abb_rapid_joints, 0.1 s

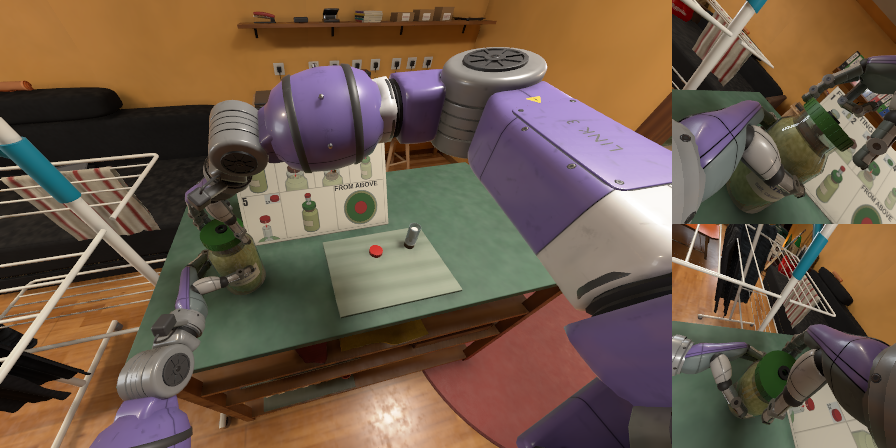R joints 125 24 -101 99 -107 52 -139, 531 55 175, 0 -1 -100, 73 68 0, 91, tips 15 -7 125, 24 99 125, 7 100 125, -10 40 66. L joints 20 11 -11 112 31 -22 65, 529 63 91, 50 -85 -15, -86 -50 0, 89, tips 15 4 125, 21 -101 126, 4 -100 126, -13 -99 123. Torso joints 428. Base. Head -23 44. Camera 163 -32 493, 66 -27 -70, -38 -92 0
T_ROB_R: MoveAbsJ [124.9,23.7,-100.9,99.4,-107.3,51.8,-138.9], vmax, fine, tool0;
T_ROB_R: g_MoveTo 91.0;
T_ROB_R: Set_thumb [15.1,-6.6,124.6];
T_ROB_R: Set_index [23.7,99.4,125.3];
T_ROB_R: Set_middle [6.8,99.5,125.1];
T_ROB_R: Set_ring [-9.8,40.2,66.1];
T_ROB_L: MoveAbsJ [20.4,11.0,-11.0,112.3,30.8,-22.2,64.5], vmax, fine, tool0;
T_ROB_L: g_MoveTo 89.4;
T_ROB_L: Set_thumb [14.7,4.1,124.5];
T_ROB_L: Set_index [20.6,-100.5,125.5];
T_ROB_L: Set_middle [3.6,-99.9,126.0];
T_ROB_L: Set_ring [-12.7,-99.0,122.6];
Set_torso [427.7];
Set_base [0.0,0.0,0.0];
Set_head [-22.6,44.4];

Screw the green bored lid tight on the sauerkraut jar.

T_ROB_R: MoveAbsJ [124.6,24.6,-100.9,96.5,-98.3,47.2,-154.7], vmax, fine, tool0;
T_ROB_R: g_MoveTo 81.9;
T_ROB_R: Set_thumb [15.1,-2.8,124.5];
T_ROB_R: Set_index [23.7,94.4,125.2];
T_ROB_R: Set_middle [6.8,95.1,125.1];
T_ROB_R: Set_ring [-9.8,40.2,65.8];
T_ROB_L: MoveAbsJ [20.4,11.1,-10.8,112.4,31.0,-22.2,64.7], vmax, fine, tool0;
T_ROB_L: g_MoveTo 74.8;
T_ROB_L: Set_thumb [16.8,-58.2,113.8];
T_ROB_L: Set_index [20.2,-75.7,128.4];
T_ROB_L: Set_middle [3.7,-78.0,125.0];
T_ROB_L: Set_ring [-11.7,-89.1,123.5];
Set_torso [426.4];
Set_base [0.1,0.1,0.0];
Set_head [-22.5,44.3];
